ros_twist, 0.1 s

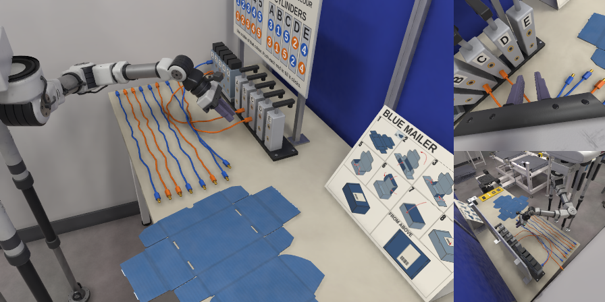R 817 41 124, 62 -33 -71, -48 -88 0, 22. Base. Camera 447 -968 847, 26 73 -63, 94 -33 0

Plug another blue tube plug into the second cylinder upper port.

twist: {linear: {x: -0.071, y: -0.072, z: -0.044}, angular: {x: -0.03, y: 0.00, z: -0.75}}
gripper: {position: 0.022}
cmd_vel: {linear: {x: 0.000, y: 0.000}, angular: {z: 0.00}}
